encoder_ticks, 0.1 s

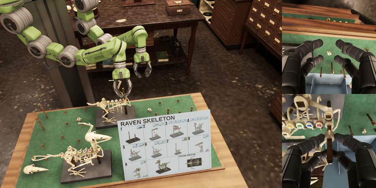R joints -39 27 36 50 110 128 107, 593 88 212, 37 -22 -90, 51 86 0, 14, tips 18 -14 147, 18 16 146, -18 6 145, -18 -6 145. L joints 19 -16 63 75 129 148 -12, 489 300 182, 19 -9 -98, 44 90 0, 24, tips 18 20 147, 18 -20 146, -18 -19 146, -18 19 146. Torso joints 844. Base. Camera 1314 -307 979, -59 42 -69, 61 79 -4
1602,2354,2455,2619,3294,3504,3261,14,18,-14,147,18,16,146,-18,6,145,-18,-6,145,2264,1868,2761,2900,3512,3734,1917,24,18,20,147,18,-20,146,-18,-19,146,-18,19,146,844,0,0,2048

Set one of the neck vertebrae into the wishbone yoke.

1602,2352,2424,2628,3320,3466,3293,0,18,-4,143,19,2,141,-18,-5,140,-18,4,140,2264,1868,2761,2900,3512,3734,1917,24,18,20,147,18,-20,146,-18,-20,146,-18,20,146,844,0,0,2048
